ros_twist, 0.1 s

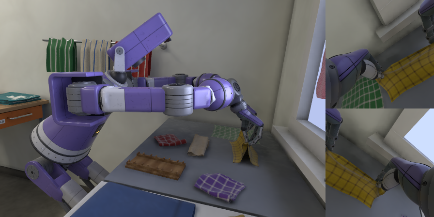R 676 72 871, 0 0 -100, 100 -5 0, 0, tips 14 40 124, 20 52 126, 5 51 125, -13 47 122. L 687 253 871, 0 0 -100, -100 5 0, 0, tips 15 -41 126, 20 -53 126, 5 -51 126, -12 -47 122. Base. Camera 503 -798 1157, -22 95 -21, 97 23 6

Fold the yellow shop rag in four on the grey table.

right_twist: {linear: {x: 0.053, y: -0.002, z: 0.083}, angular: {x: 0.00, y: 0.00, z: 0.00}}
right_gripper: {position: 0.000}
right_thumb: {thumb_x: 0.000, thumb_y: 0.000, thumb_z: 0.000}
right_index: {index_x: 0.000, index_y: 0.000, index_z: 0.000}
right_middle: {middle_x: 0.000, middle_y: 0.000, middle_z: 0.000}
right_ring: {ring_x: 0.000, ring_y: 0.000, ring_z: 0.000}
left_twist: {linear: {x: 0.053, y: -0.002, z: 0.081}, angular: {x: 0.00, y: 0.00, z: 0.00}}
left_gripper: {position: 0.000}
left_thumb: {thumb_x: 0.000, thumb_y: 0.000, thumb_z: 0.000}
left_index: {index_x: 0.000, index_y: 0.000, index_z: 0.000}
left_middle: {middle_x: 0.000, middle_y: 0.000, middle_z: 0.000}
left_ring: {ring_x: 0.000, ring_y: 0.000, ring_z: 0.000}
cmd_vel: {linear: {x: 0.000, y: 0.000}, angular: {z: 0.00}}
